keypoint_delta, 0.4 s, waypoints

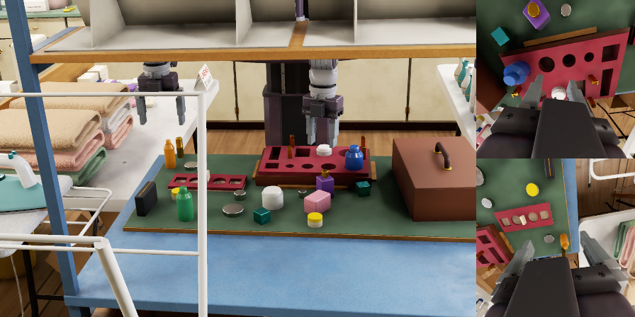R -231 557 1542, 0 100 0, -99 0 16, 94. L 185 633 1521, -2 100 -2, -86 -1 50, 50. Base. Camera 750, -2 40 91, 100 6 0

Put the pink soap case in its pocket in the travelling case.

R500500500 L477499356498500502481500478 B500500500
